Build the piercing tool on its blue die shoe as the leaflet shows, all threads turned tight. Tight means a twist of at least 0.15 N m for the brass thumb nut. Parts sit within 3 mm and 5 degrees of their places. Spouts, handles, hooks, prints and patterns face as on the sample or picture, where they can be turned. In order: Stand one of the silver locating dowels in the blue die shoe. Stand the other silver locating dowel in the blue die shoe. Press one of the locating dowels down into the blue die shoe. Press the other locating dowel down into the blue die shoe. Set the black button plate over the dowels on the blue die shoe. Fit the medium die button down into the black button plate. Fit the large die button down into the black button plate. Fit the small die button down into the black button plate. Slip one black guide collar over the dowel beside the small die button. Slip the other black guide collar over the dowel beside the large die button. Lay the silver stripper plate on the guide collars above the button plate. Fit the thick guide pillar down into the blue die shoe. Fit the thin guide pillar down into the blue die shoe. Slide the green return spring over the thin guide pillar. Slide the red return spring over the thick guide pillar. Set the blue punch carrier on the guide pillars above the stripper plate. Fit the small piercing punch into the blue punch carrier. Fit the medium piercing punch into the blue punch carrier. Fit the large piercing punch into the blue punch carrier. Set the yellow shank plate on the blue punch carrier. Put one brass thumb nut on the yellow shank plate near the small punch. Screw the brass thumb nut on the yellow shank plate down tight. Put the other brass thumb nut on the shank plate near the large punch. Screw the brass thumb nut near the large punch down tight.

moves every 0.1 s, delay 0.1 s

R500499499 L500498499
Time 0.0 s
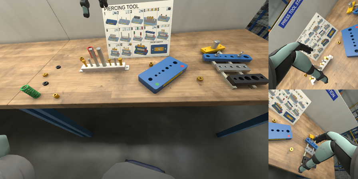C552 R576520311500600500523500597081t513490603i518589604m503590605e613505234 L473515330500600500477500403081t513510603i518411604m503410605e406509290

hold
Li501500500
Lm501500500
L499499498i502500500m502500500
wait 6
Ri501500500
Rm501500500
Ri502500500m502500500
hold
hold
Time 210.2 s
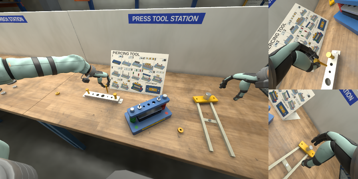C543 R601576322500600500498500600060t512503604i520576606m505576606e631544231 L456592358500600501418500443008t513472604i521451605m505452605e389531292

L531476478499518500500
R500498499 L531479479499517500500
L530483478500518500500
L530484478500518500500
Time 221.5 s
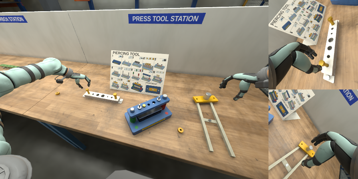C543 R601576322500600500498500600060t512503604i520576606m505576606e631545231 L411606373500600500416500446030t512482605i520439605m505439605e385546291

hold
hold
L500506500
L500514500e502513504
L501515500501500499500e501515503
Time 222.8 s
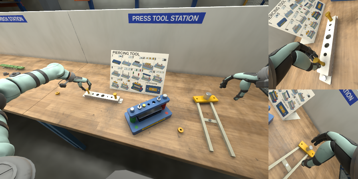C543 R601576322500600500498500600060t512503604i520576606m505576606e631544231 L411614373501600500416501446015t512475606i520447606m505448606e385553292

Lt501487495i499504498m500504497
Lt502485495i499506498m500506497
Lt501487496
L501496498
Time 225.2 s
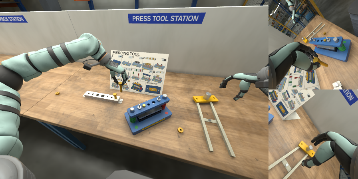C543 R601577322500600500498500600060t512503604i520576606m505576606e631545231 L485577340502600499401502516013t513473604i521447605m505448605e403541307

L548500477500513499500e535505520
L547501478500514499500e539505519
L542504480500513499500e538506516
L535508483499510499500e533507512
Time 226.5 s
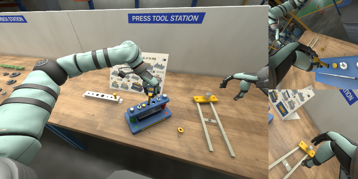C543 R601576321500600500498500600060t512503604i520576606m505576606e630544231 L516582326503600498411504545013t513473604i521447605m505448605e426545317

hold
hold
hold
L497503498500500499500
L496507498500500497500
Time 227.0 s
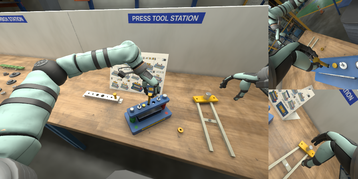C543 R601576321500600500498500600060t512503604i520576606m505576606e630544231 L515582326503600498411504545013t513473604i521447605m505448605e425546317

L497508499
L498507499
hold
hold
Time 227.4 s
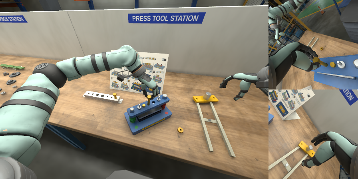C543 R601576321500600500498500600060t512503604i520576606m505576606e631544231 L515586326506600497411506545013t513473604i521447605m505448605e424548317

hold
L499502499t501482493i498511496m500509496
L499506499t502477491i497513495m500511495
L499510499
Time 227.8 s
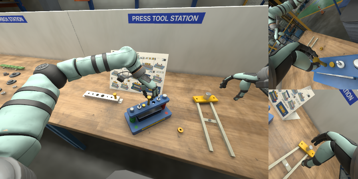C543 R601576322500600500498500600060t512503604i520576606m505576606e630544231 L515587326505600497411506545012t513472604i521447605m505448605e424548317

L498515499m499511495
L498519499t503477490i498513495
L499521499
L499519499
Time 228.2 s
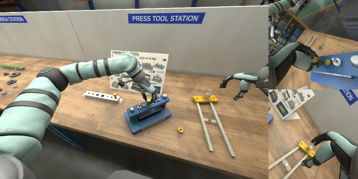C543 R601576322500600500498500600060t512503604i520576606m505576606e631544231 L515593326505600497411506545011t513472604i520447605m505449605e424552317

L499515499
L498508499
L498505499t503477490i498512496
hold
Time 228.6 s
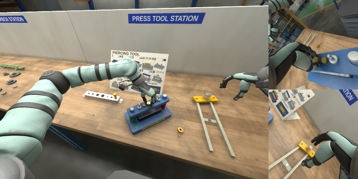C543 R601576322500600500498500600060t512503604i520576606m505576606e631544231 L515597326505600498411506545011t512472604i521447605m505448605e424555317

hold
L499502499t502483494i498509497m500509496
L498499499t501494498i499503499m500503499
L498498499t500501500i500499500m500499500
L498496499t500501500i500499500
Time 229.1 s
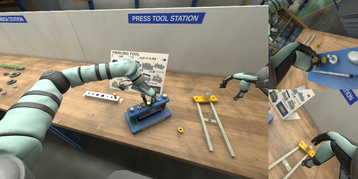C543 R601576322500600500498500600060t512503604i520576606m505576606e630544231 L515597326505600498411506545012t513472604i521447605m505448605e424555317

L499490497501500503500t500502500i500499500m500499500
L500484496502500505500t501496499i498503499m500503499
L500488497502500503500t502485496i498508498m500508497
Lt502480493i498511497m500510496
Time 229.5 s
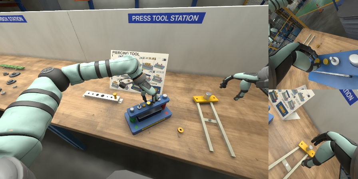C543 R601576321500600500498500600060t512503604i520576606m505576606e631544230 L515594325501600499411501545015t513473604i521446605m505447605e425551317

Lt502480492i498510497m500509496
Lt499507503i500499501m500500502
Lt499509505i501500502
L499499499
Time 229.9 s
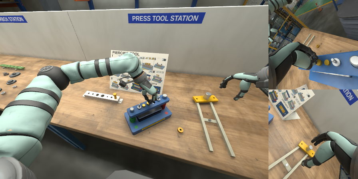C543 R601576321500600500498500600060t512503604i520576606m505576606e631544231 L515593325500600500411500545000t514459600i519452604m505455603e425551317

Lt501491497i499505498m500505498
L499500499t500501500i500501500m500500501
L499502499
Lm500498501
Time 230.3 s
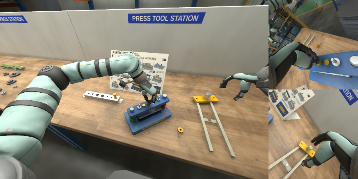C543 R601576321500600500498500600060t512503604i520576606m505576606e630544231 L515593325500600500411501545000t513463603i519454604m505455604e425551317

hold
Lm500499500
L499500499
L500503499
L500507499
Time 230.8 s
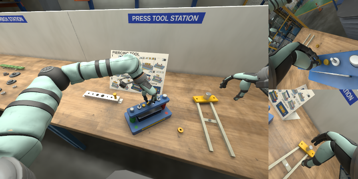C543 R601576321500600500498500600060t512503604i520576606m505576606e630544231 L515594325501600500411501545002t513468604i520453605m505453605e425552317

L499509499
L498508500
L498508500m501498502
L498503500
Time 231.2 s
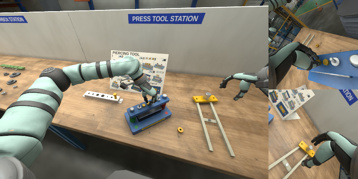C543 R601576322500600500498500600060t512503604i520576606m505576606e631545232 L515596326501600500411501545003t513469604i520453605m505454604e426553318

L498497500t500500501m501497503
L499491500
L499487499m500497502
L498489498m499500500
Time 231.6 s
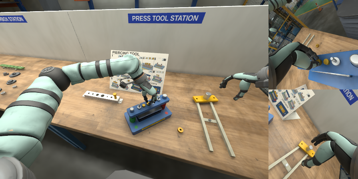C543 R601576322500600500498500600060t512503604i520576606m505576606e630544231 L515594325500600500411501545004t513469605i520453605m506452606e425551317

L498494497m499501499
hold
Lt500500499m500501499
hold
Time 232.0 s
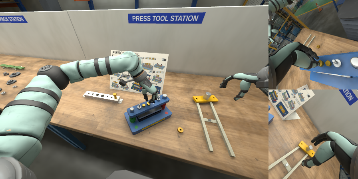C543 R601576321500600500498500600060t512503604i520576606m505576606e631544231 L515591325500600500411501545004t513469605i520453605m505452606e425550317

hold
L495491502501498500500t500503500i500497500m500497500
L489485506501496500500t500509500i500492500m500491500
L478487512500492500500t500514500i500486500m500486500
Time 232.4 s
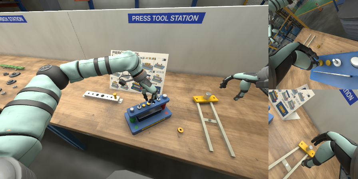C543 R601576321500600500498500600060t512503604i520576606m505576606e630544231 L514590325500600500410500544004t513469604i520453605m505452605e424549317

L468491519500488500500t500513500i500487500m500487500
L461496524500486500500m500492500
L458501526500485500500
L458504527500484500500e472497486
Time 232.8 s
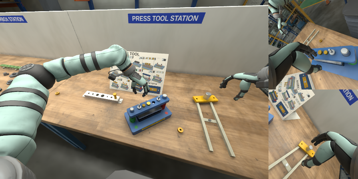C543 R601576321500600500498500600060t512503604i520576606m505576606e630544231 L502587334500600500404500529031t513482604i520439605m505438605e413547313

L458506527500484500500
L459508525500484501500
L460512525500484501500
L461516525500485500500
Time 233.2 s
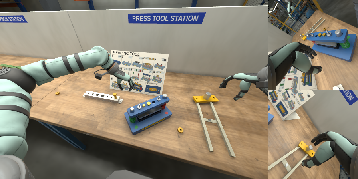C543 R601576321500600500498500600060t512503604i520576606m505576606e631544231 L483590346500600500400500504034t512484604i520437605m505437605e401546306

L463519523500486500500
L470522519501488501500
L477523514501491501500
L486520508500495500500
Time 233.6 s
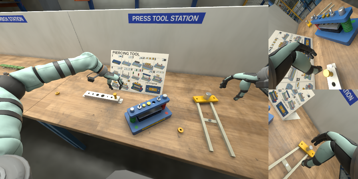C543 R601576322500600500498500600060t512503604i520576606m505576606e631544231 L468599357500600500401500483034t512484604i520437605m505437605e395550302

L494516503500497500500
L498508500
L500501499
hold
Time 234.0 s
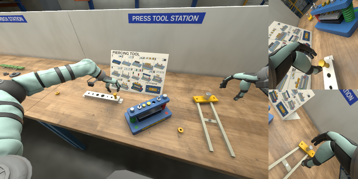C543 R601576321500600500498500600060t512503604i520576606m505576606e631544231 L463606359500600500403500477034t512484604i520437605m505437605e394553301

hold
L500506498
L500514498501501500500
L500514499e503505503
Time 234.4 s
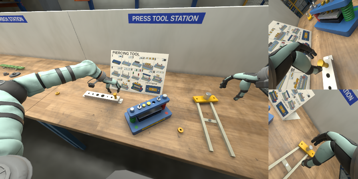C543 R601576322500600500498500600060t512503604i520576606m505576606e631544231 L464609359500600500403500478034t512484604i520437605m505437605e394554301

L500512499500500500500t500497500i500503500m500503500
L500507498t500495500i500505500m500505500
Lt500495500i500505500m500505500
L500499499t500496500i500505500m500505500
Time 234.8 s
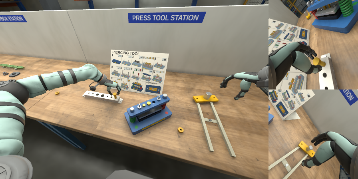C543 R601576321500600500498500600060t512503604i520576606m505576606e631544230 L464613359500600500402500478028t513481604i520441605m505441605e394555301

L500499499t500496500i500505500m500505500
Lt500496500i500505500m500505500
Lt500496500i500506500m500505500
Lt500499500i500501500m500501500
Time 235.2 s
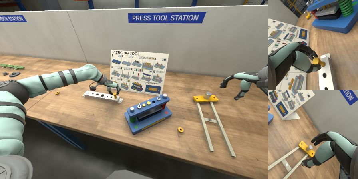C543 R601576321500600500498500600060t512503604i520576606m505576606e631544231 L464613359500600500402500478020t513478605i520446606m505446606e394555301

Lt501495499i499502499m500502499
Lt501489497i499503498m500503498
Lt501487496i499505498m500505497
L500497499
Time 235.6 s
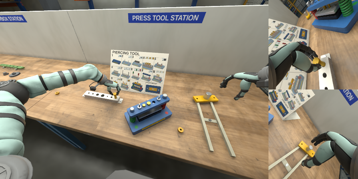C543 R601576321500600500498500600060t512503604i520576606m505576606e631544231 L464613359500600500402500478018t513477604i520446605m505446605e394555301

L500489499t501488497i499507499m500506498
L500479499
L501471498500499500500i499507498
L503466497500498500500
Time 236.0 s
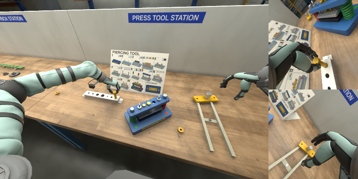C543 R601576321500600500498500600060t512503604i520576606m505576606e631544230 L464606359500600500403500477017t513476604i520447606m506446605e394552301

L512462493500494500500
L521461488500489500500
L528465484500486500500
L532471482500484500500
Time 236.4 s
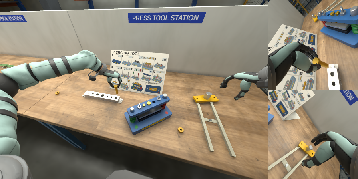C543 R601576321500600500498500600060t512503604i520576606m505576606e631544231 L471592355500600500406500466017t513477604i520447605m506447605e394545300

L533476482500483499500
L533480482499483499500
L533483482499483499500e520482510
L533485482500482499500
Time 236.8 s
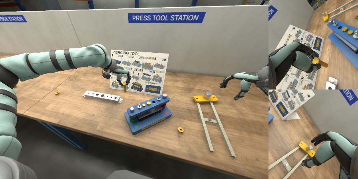C543 R601576321500600500498500600060t512503604i520576606m505576606e631544231 L487582347500600500420500440017t513477604i520447605m506447605e401535304

L533487482500482500500
L533489482499483500500
L533491482500483499500
L533493482500483499500
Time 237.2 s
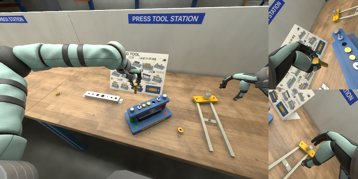C543 R601577322500600500498500600060t512503604i520576606m505576606e631545231 L502578339500600500438500421017t513477604i521447605m506447605e414529310

L533495482500482500500
L532497482500483500500
L530501482499484499500
L526506484499485499500
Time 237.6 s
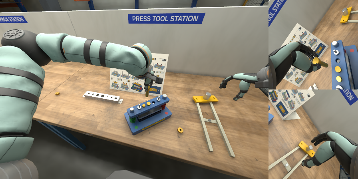C543 R601577322500600500498500600060t512503604i520576606m505576606e630544231 L515578333500600500458499409017t513477604i521447605m506447605e428523312

L518509489500490499500
L509510494500495499500
L502505497
L499500498500499500500
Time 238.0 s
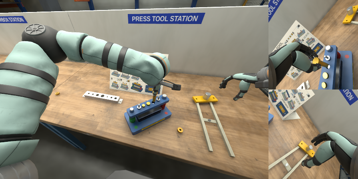C543 R601577322500600500498500600060t512503604i520576606m505576606e630544231 L522582329500600499470499404017t513477604i521447605m506447605e441521313

hold
hold
L499503499501500500500
L498507499
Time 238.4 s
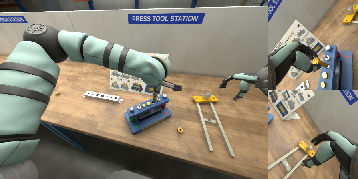C543 R601577322500600500498500600060t512503604i520576606m505576606e630544231 L523582329500600499471500404017t513477604i521447605m506447605e442521313

L498508499
L498506499
L498503499
hold
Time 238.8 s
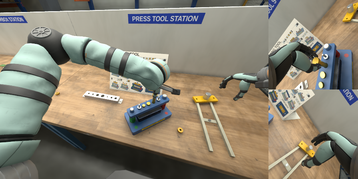C543 R601577322500600500498500600060t512503604i520576606m505576606e630545231 L522586329500600500471500404017t513477604i520447605m506447605e443523314

hold
hold
L499503499t502481494i498509498m499509497
L499506499t503476491i498511496m499511495
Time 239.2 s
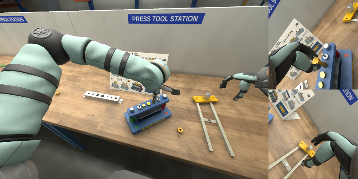C543 R601577322500600500498500600060t512503604i520576606m505576606e630545231 L523586329500600500471500404017t513477604i520447605m506447605e443523314

L498511499
L498516500i498512496m500512495
L498521500
L498524499
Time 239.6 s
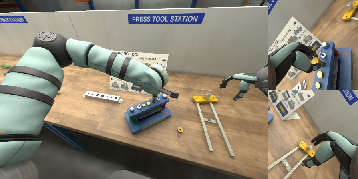C543 R601577322500600500498500600060t512503604i520576606m505576606e630545232 L523591329500600500471500404016t513476604i521448605m505447605e444525315

L498522499
L498517499
L499510499
L499505499
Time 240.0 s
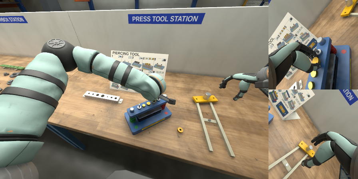C543 R601577322500600500498500600060t512503604i520576606m505576606e631545231 L522598329500600500471500404016t513476604i521448605m506447605e445530317

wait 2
L499501499t501488496i499506498m500506498
L499499499t500499500i500500501m500501500
L499498499t500501500i500499500m500499500
L499497499t500501500i500498500m500498500
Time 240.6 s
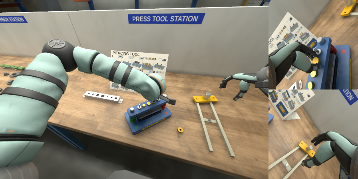C543 R601577322500600500498500600060t512503604i520576606m505576606e631545231 L522598329500600500471500404017t513477604i521448605m506447605e445530317

L499491498t500501500i500497500m500498500
L499485498t500493499i499504499m500503499
L499489498t501482495i498510497m499509497
Lt502473490i497516495m499513495
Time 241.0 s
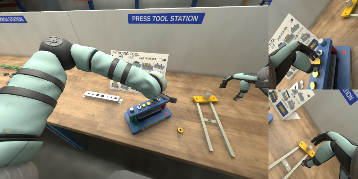C543 R601577322500600500498500600060t512503604i520576606m505576606e630544231 L522594329500600500471500404017t513476604i520447605m506447605e444527316

L498499500t499502501i500500501m500500501
Lt499506503i501498502m500499502
Lt499508504
L499499499t501495499i500504499m500504499
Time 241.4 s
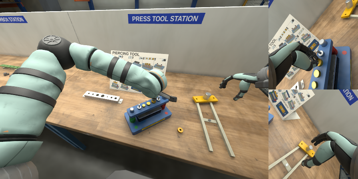C543 R601577322500600500498500600060t512503604i520576606m505576606e630544231 L522594329500600500471500404003t513468603i519452605m505451604e444528316

Lt503478490i498512495m499512494
L499499499t500498500i500501500m500501500
L499503499t501491497i499504499m500503499
L499507499t499508503i500496501m501494503
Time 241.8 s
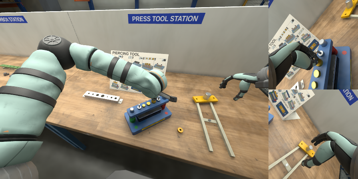C543 R601577322500600500498500600060t512503604i520576606m505576606e630544231 L522594329500600500471500404000t513463602i520455604m504456603e444528316

L499508499m501496502
L498510499i501496501
L498509499t500506502i501495502
L498508499t500507502i501495502
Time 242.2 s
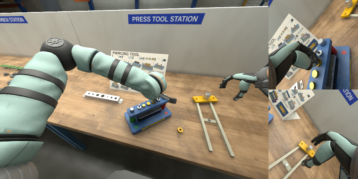C543 R601577322500600500498500600060t512503604i520576606m505576606e630545232 L523596329501600501471501404000t513464603i519455604m505454604e444529317

L498502500t500508503i501494502m500497502
L498495500t500509503m500496502
L498490499t500508503i501494502
L498487498t500503501i500499501m500499501
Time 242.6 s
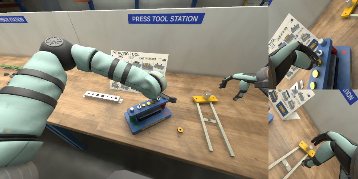C543 R601577322500600500498500600060t512503604i520576606m505576606e630545231 L522595329500600500471500404006t513470605i520451605m505452605e444528316

Lt500498500i500502500m500501500
L499496498t500497499
L499498499t500497499i500502499m500501499
hold
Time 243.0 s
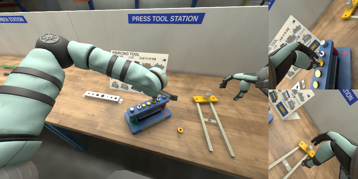C543 R601576322500600500498500600060t512503604i520576606m505576606e630544231 L522592329500600500471500404007t513471605i520451606m505451606e444526316

hold
hold
hold
L498499499
hold
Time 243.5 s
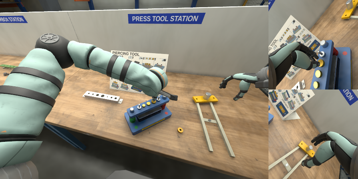C543 R601577322500600500498500600060t512503604i520576606m505576606e630544231 L522592329500600500471500404005t513470605i520452605m505452605e444526315

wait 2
R502493506t500499500i500501500m501501500 L495489501
R505489514 L490480503500501500500
R510497526 L479477508500502500500
R515509538500499499500 L468476514500502500500
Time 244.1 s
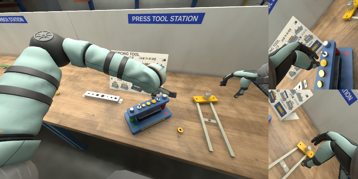C543 R603574327499600500498500600062t512502605i520577606m506577606e629546237 L519587330500600500470500405005t513470605i520452605m505452605e437523314

R517519542 L461480518500502500500
R517527541 L457485519500503500500
R516533536 L455488519500504500500
R514537530501499499500 L454490519500503500500
